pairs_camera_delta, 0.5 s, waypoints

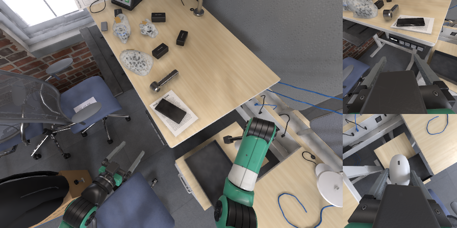R 326 132 584, 36 36 86, -7 93 -36, 61. L -161 146 568, 36 -51 78, 90 40 -16, 80. Base. Camera 1664, 0 -36 -93

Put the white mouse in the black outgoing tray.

R: position x=+0 y=+22 z=+57 grip=-9 | L: position x=+0 y=+22 z=+57 | base forward=+0 left=+0 turn_left=+0.0
